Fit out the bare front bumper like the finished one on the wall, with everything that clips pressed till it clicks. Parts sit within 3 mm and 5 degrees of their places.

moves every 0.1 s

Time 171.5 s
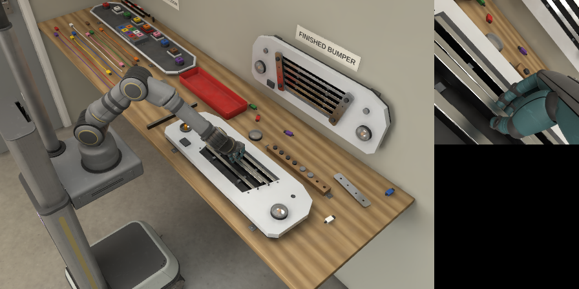C545 R515776506500600501577499564007t513529605i521548606m505548605e436682499

R500506500
R500507500
R500507500
R500506500
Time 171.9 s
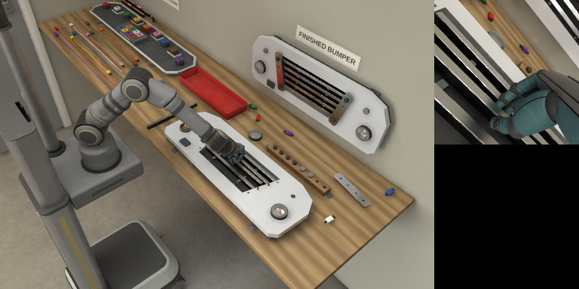C545 R515778506500600501577499564007t513529605i521548606m505548605e437683499

R500504500
hold
Rt500515495m500494497
hold
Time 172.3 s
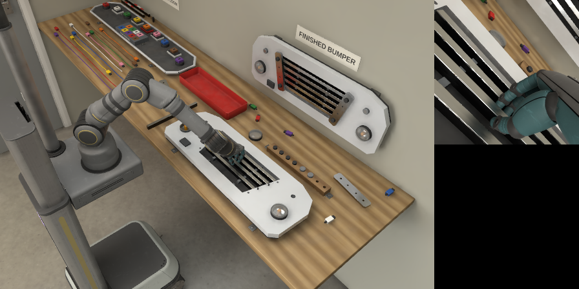C545 R515779506500600501577499564007t513529605i521548606m505548605e437683498

hold
R500501501t500509497i499496498m499497498
R500500501t500502500i500499500m500499500
Rt500499500i500501500m500501500
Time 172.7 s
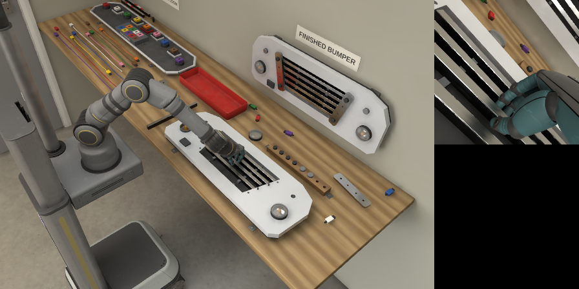C545 R515779506500600501577499564008t513528605i521548606m505548605e437683498

Rt500499500i500502500m500502500
Rt500499500i500503500m500503500
R500498501t500498499i500503500m500504500
R500489501t500497499i500504500m500506501
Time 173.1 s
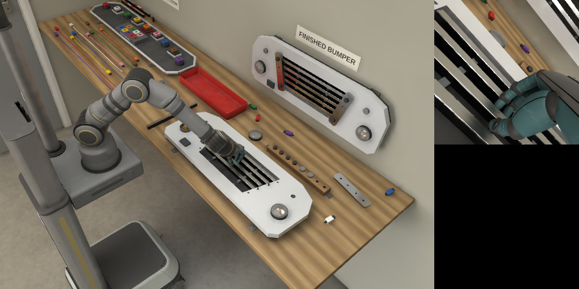C545 R515779506500600501577499564012t513525605i521551606m505549604e437683498

R501478503t500498499i500501500m500505501
R507469514499502501500t500494500i500507500m500508501
R513467530499505501500t500490500i499511500m500511500
R521475550500509501500t500486500i499516500m500515500
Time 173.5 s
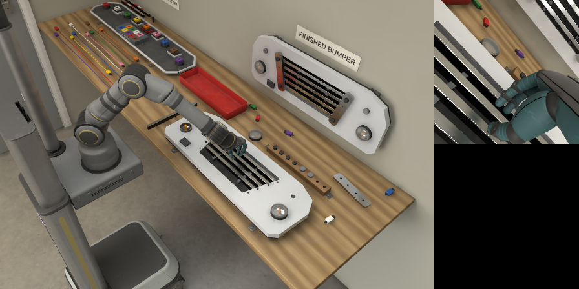C545 R517771510500600500578500563025t513520605i521557606m505558606e434680502

R527486565500511500500t500483500i499518500m500517500
R531495575500513500500t500482500i500518500m500518500
R533499578500513499500t500484500i500516500m500516500
R531499575500513499500i500510499
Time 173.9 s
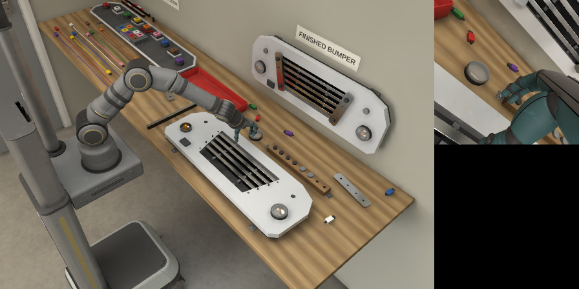C545 R526767532499600500585501552066t513500605i520579606m505578606e437684514

R528499568500512499500
R522499555500509499500
R516500541500507499500
R509500524
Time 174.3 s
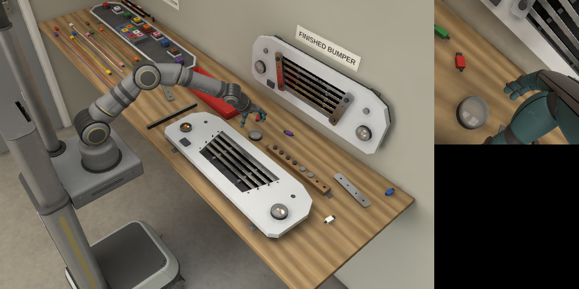C545 R534767551499600500591501542076t513495605i520583605m505583606e439693527

hold
hold
hold
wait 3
R501500498
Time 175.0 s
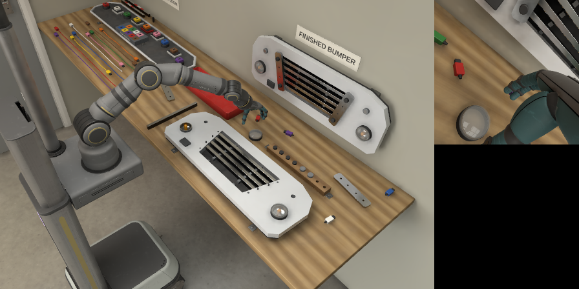C545 R535767554500600500591500540076t513495605i520584605m505583606e439695529

hold
hold
hold
hold
R503508500e503508504
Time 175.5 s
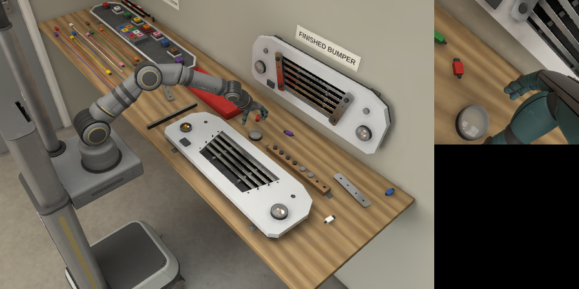C545 R536767554500600500591500540076t513495605i520584605m505583606e440695529

R506517501
R509530503
R511538503
R509541502
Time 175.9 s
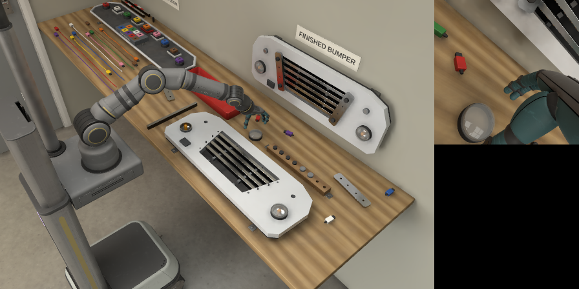C545 R538775555500600500591500540076t513495605i520584605m505583606e443701530

R505538501
R503531500
R501525500
R500516500
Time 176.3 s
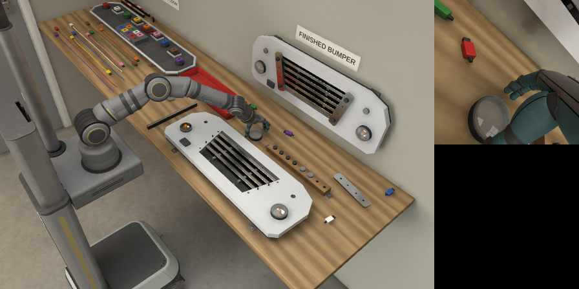C545 R539785555500600500591500540076t513495605i520584605m505583606e446708529

hold
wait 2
R500500500
hold
hold
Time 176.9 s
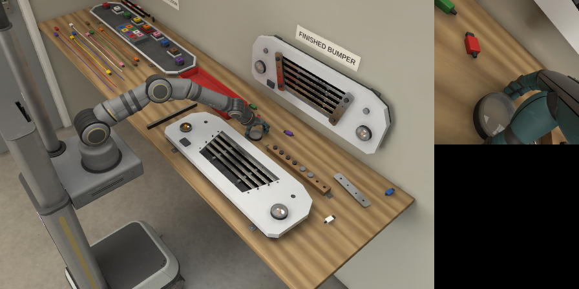C545 R539789555500600500591500540076t513495605i520584605m505583606e446709529

hold
hold
R500500501
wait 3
Rt500503500i500496500m500498500
Rt500505500i500494500m500496500
Ri500494500
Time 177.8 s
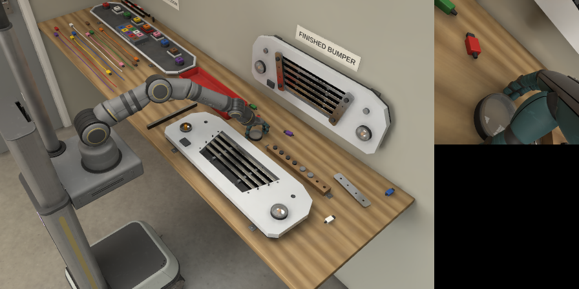C545 R539789555500600500591500540071t513497605i520580605m505582606e446710529

Rt500504500i500494500m500496500
Rt500504500i500494500m500496500
Rt500504500i500494500m500496500
Rt500504500i500494500m500495500
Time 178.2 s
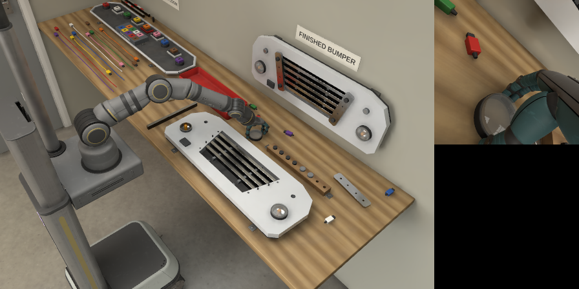C545 R539789555500600500591500540060t513502605i520573605m505577606e446710529

Rt500504500i500494500m500495500
Rt500499500i500499500m500495500
Rm500495500
Rm500495500
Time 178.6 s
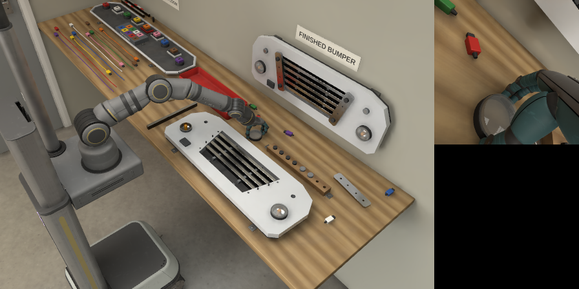C545 R539789555500600500591500540057t513502605i520571605m505572606e446710529

Rm500495500
Rt500504500i500498500m500499499
Rt500511500i500495500m500497499
Rt500518500i499492500m500494499
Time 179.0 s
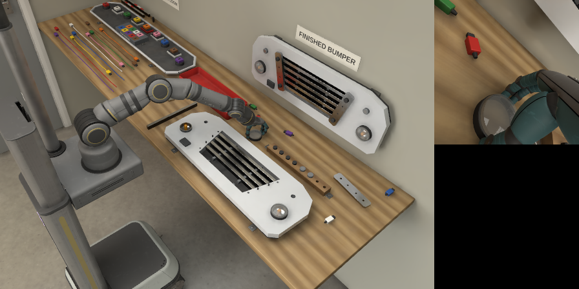C545 R539789555500600500591500540055t513503604i520570605m505570605e446710529

Rt500518500i499492500m500492499
R500497499t501518499i499490499m500490498
R500487499
R499473500
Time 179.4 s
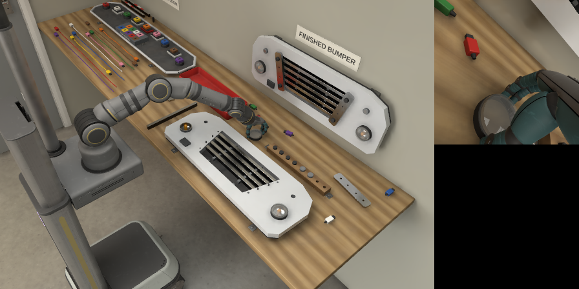C545 R539787555500600500591500540053t513504605i520569605m505569605e446709529

R496454500500498500500
R488440500500495500500
R467444498500487500500
R442459498500477501500
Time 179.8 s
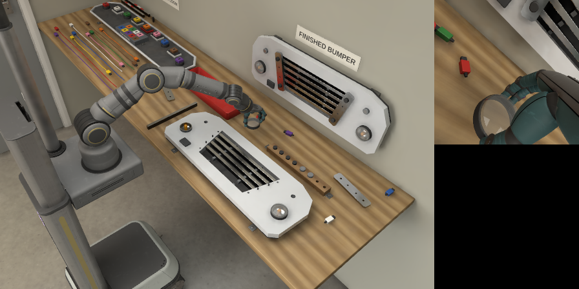C545 R534770555501600500588499548053t513504605i520569605m505569605e441697528

R422478498500469501500e463438469
R412489499500464501500e462446465
R408496500500463500500e463456466
R407499499500462500500e463464469
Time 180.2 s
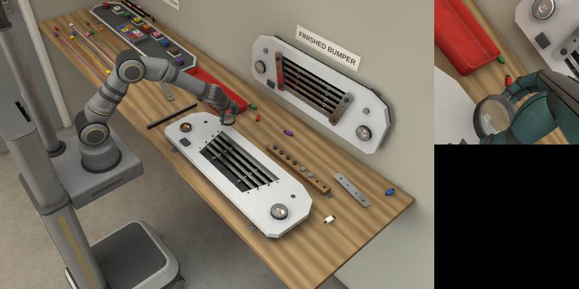C545 R506766555500600500564500577053t513504605i520569605m505569605e429679517

R407500499500462501500
R408500499500462501500
R412501499500464501500
R421503498500467501500
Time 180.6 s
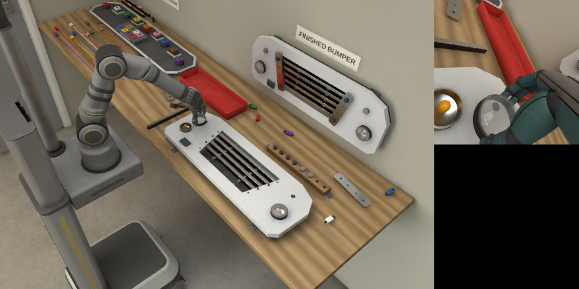C545 R477766555501600500528500596053t513504605i520569605m505569605e417670510

R443511498500476501500
R467519499
R486518499500494501500
hold
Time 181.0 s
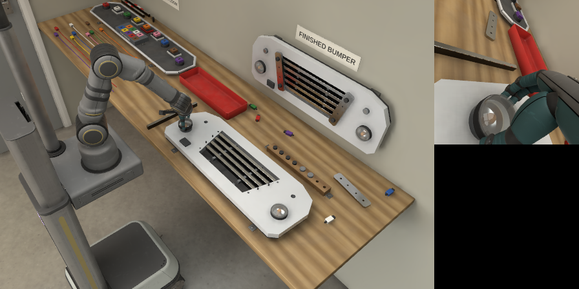C545 R465771554500600500511500599053t513504605i520569605m505569605e414668509

R499504500
hold
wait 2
R501501501
R501502502
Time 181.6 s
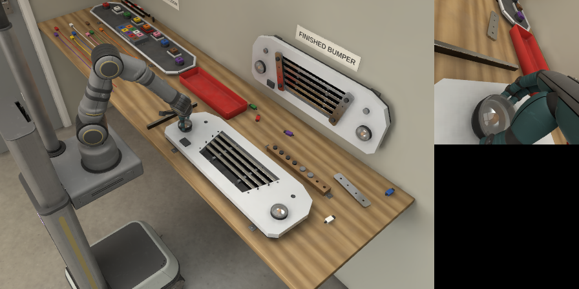C545 R465771554500600500511500599053t513504605i520569605m505569605e414668509

R501504502
R501505502
R501506501
R501505500
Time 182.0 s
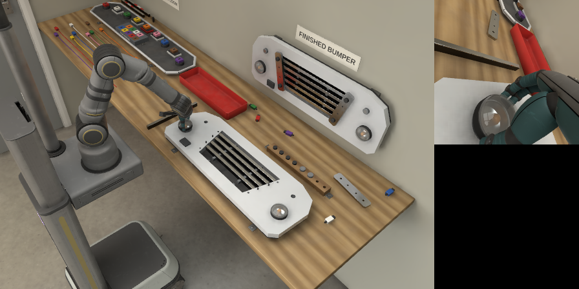C545 R465773555500600500511500599053t513504605i520569605m505569605e416669509

R501506500
R500506500m500492499
R500506500
hold
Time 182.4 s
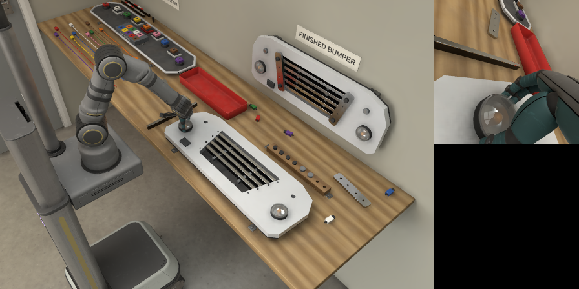C545 R465774555500600501511499599053t513503605i520569605m505569605e417669509

R501500500
hold
hold
hold
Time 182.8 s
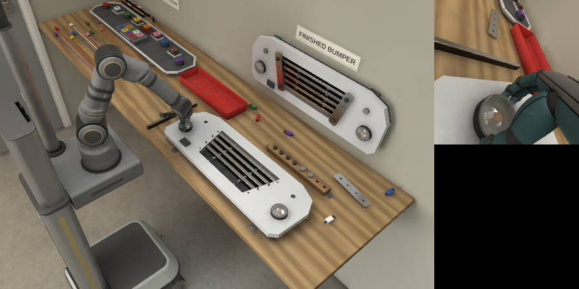C545 R465774555500600501511499599053t513503605i520569605m505569605e416669509

hold
R500501500
R500499499
R500495499499500501500
R500492499
R500492500
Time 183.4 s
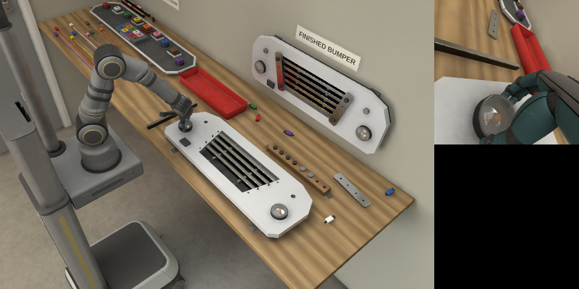C545 R465773555500600500511500599053t513503605i520569605m505569605e416669509

hold
hold
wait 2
R501501500
R501503500
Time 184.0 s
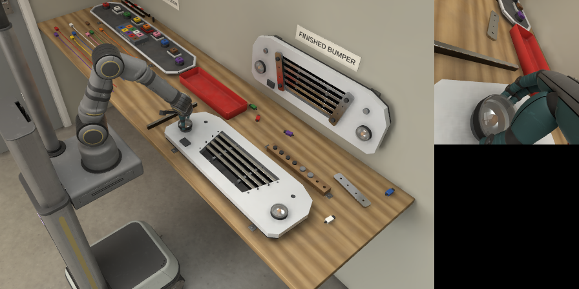C545 R465771555499600500511500599053t513503605i520569605m505569605e415669509

R501505500
R501506500
R500506500
R500506500
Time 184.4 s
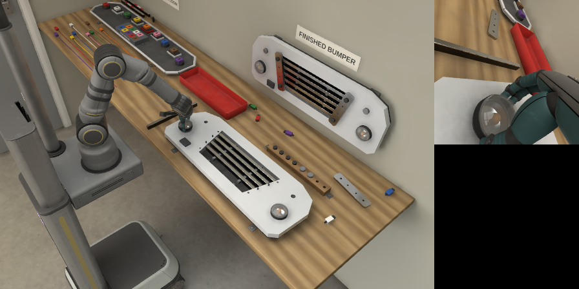C545 R465773555499600500511500599053t513503605i520569605m505569605e416669509

R500506500
R500507500
hold
R501499500t502518499
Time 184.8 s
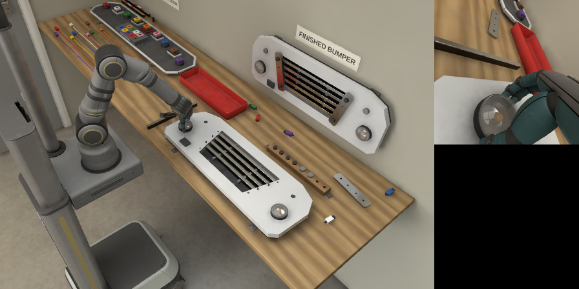C545 R465774555500600500511500599053t513503605i520569605m505569605e417670510

hold
hold
hold
hold
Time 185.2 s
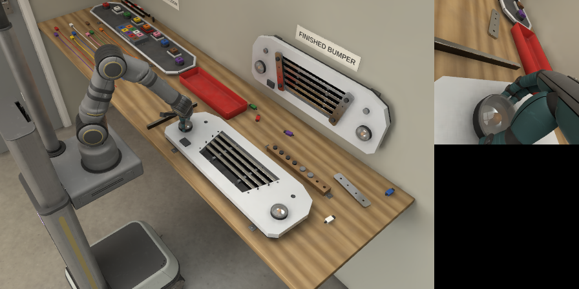C545 R465774555499600500511500599053t513503605i520569605m505569605e416669510

hold
R500496499
R500492499
R500492499
R500494500500500499500
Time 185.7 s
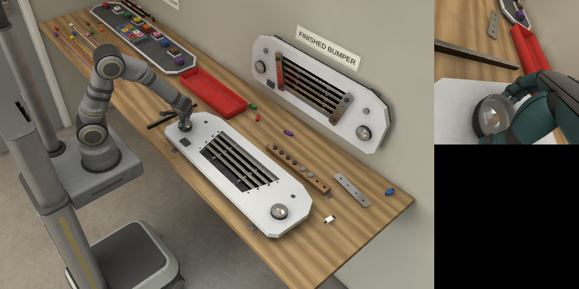C545 R465772555499600500511500599053t514503605i520569605m505569605e415669509

hold
hold
hold
R501500500
R502502500
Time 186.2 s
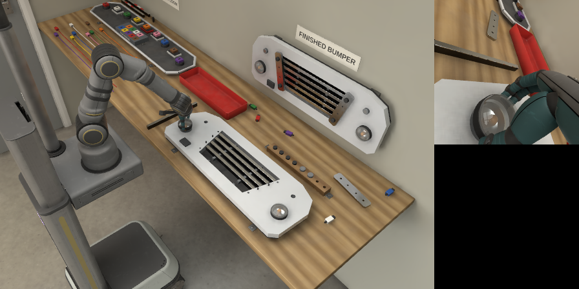C545 R465771555500600500511500599053t514503605i520569605m505569605e414669509

R503504501
R503505501
R502506501
R501506500
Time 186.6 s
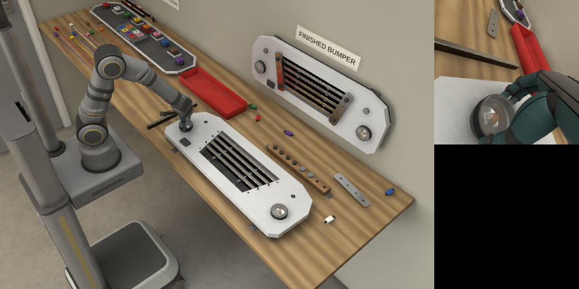C545 R466773555500600500511500599053t514503605i520569605m505569605e416669509

R500506500
R500506500
R500506500
Rt500518499m500493499
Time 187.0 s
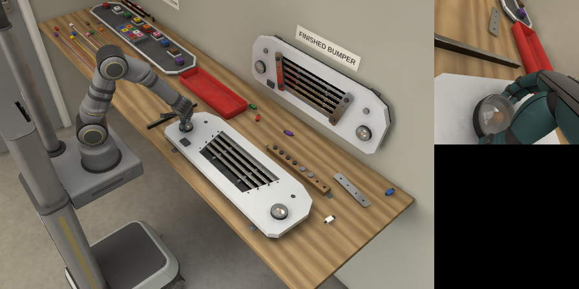C545 R466775555500600500511500599053t514503605i520569605m505569605e417670510

hold
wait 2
Rt500509500i499496500m500496500
Rt501500500i500499500m500499500
Rt500499500i500501500m500501500
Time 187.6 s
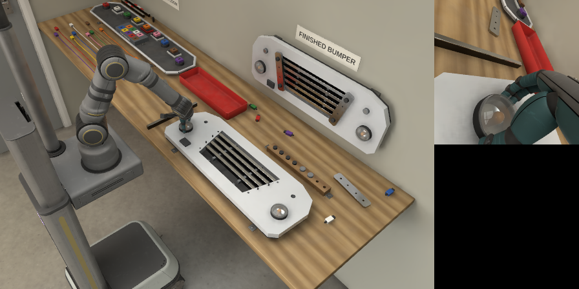C545 R466775555500600500511500599055t514502604i520570605m505570606e418670510

R501497500t500498500i500501500m500502500
R501488500t500498500i500502500m500502500
R501479501t500498500i500503500m500503500
R502478510t499496500i500508500m500507500
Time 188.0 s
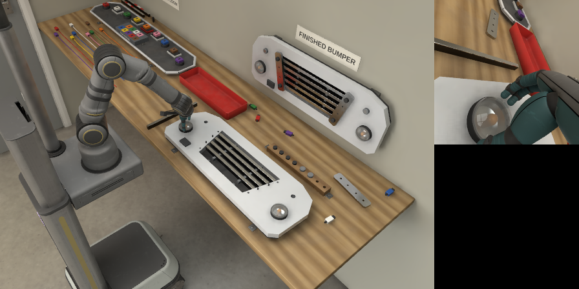C545 R466771555500600500511500599060t514500604i520573605m505573606e416669509

R503484520t499498500
R504492526t499501500
R505497526i500501500
R504502519
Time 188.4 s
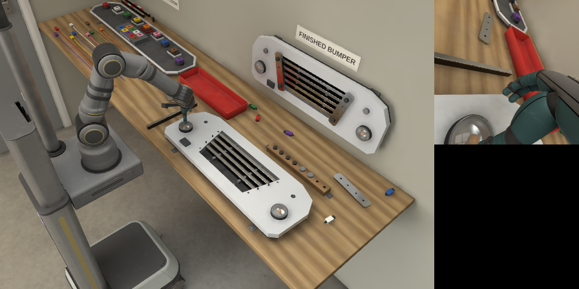C545 R467769563500600499511500599066t513500604i520579605m505578606e415669511

R502505511
R501508504
R501508501
R501508500
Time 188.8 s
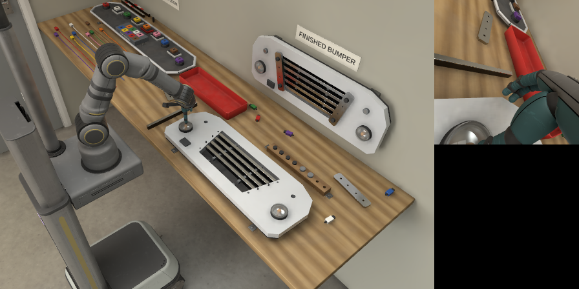C545 R468770565500600499511500599066t513499604i520578605m505578606e417670512

R500509500
R500511499
R500513499
R501513498t500503501
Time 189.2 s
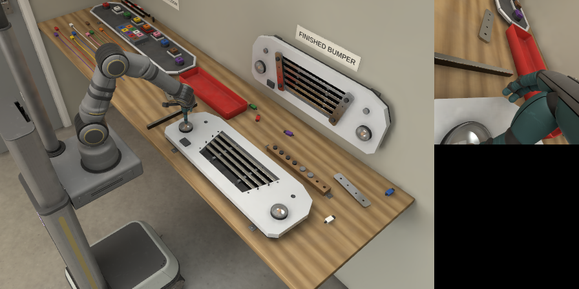C545 R467771565501600498511502599067t512498604i520578605m505578606e417670513

hold
hold
Rt501503501
Rt501504501
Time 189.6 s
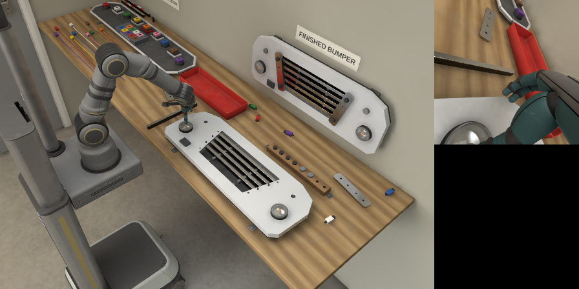C545 R467771565501600496511504599067t512499604i520578605m505578606e417670513

hold
R500506498504499501500
R499495499504497501500t501504501
R495489504504490501500t500507500i500494500m500495499
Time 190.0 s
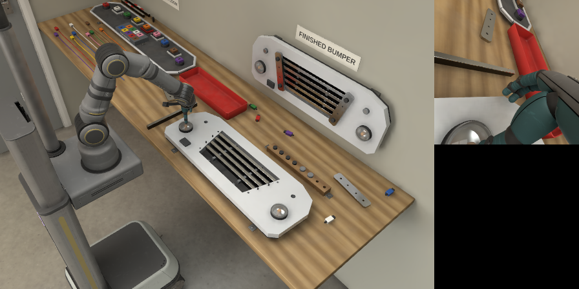C545 R467771565500600497510503599065t512501605i520578605m505578606e417670513

R489486513504479500500t500511500i500488500m500489500
R483488520503469500500t500510500i500488500m500488500
R479494525501462500500t500510500i500488500m500488500
R478498526501459500500t500510500i500488500m500488500
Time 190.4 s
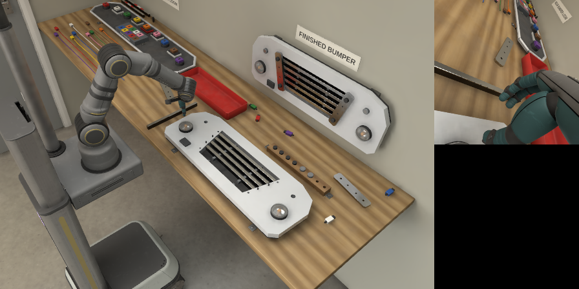C545 R462767572500600499476501597040t513512605i520564605m505565605e418671514

R478499526500460500500t500510500i500495500m500495500
R481499522500465501500t500505500i500495500m500495500
R485499517500473501500t500504500m500497500
R491500511500483500500t500504499i499496500m500496499
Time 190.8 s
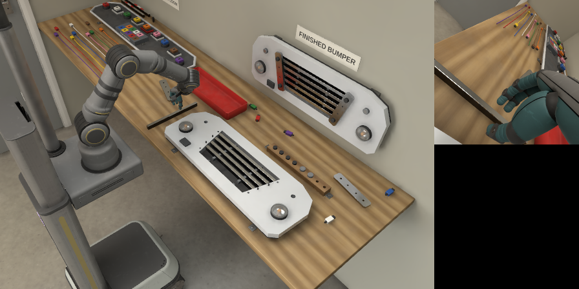C545 R456767579500600499441501581026t513520605i520558605m505558606e423675519

R495500505500491500500t502519494i498489497m500489496
Rt500501500i500499500m500499500
Rm500502501
hold
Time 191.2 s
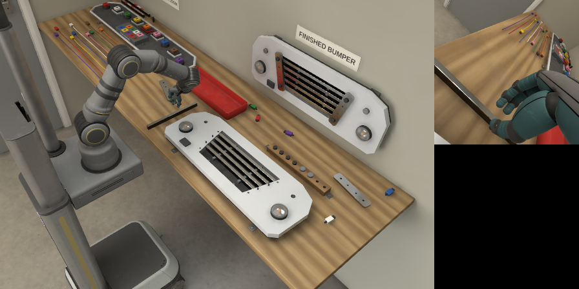C545 R455767580500600499437501578019t513524604i520555605m505556605e424676520

hold
R498507504i500501500
R494515509
R489525516
